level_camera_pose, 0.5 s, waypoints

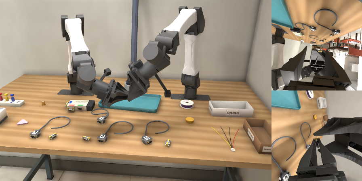R -28 387 857, 90 43 -4, 42 -90 -5, 12. L -21 382 849, -80 60 5, -4 2 -100, 60. Camera 519, 0 39 92, 100 1 0
R493597464590543496542410495012 L495596462420560505496502400060

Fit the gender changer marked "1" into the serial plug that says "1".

R487595465590544498544410493007 L502600462422562502503507400060
